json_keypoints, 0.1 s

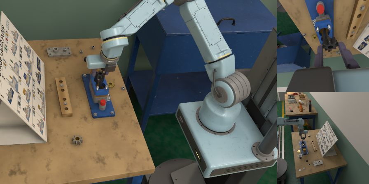R 497 -182 156, 0 -21 -98, 100 3 0, 38. Camera 821 788 1071, -32 -65 -69, -94 28 17
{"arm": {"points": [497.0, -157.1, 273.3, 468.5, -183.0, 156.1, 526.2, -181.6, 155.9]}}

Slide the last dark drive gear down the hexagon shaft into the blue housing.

{"arm": {"points": [488.2, -167.4, 272.3, 478.1, -192.7, 155.0, 498.1, -192.6, 155.0]}}
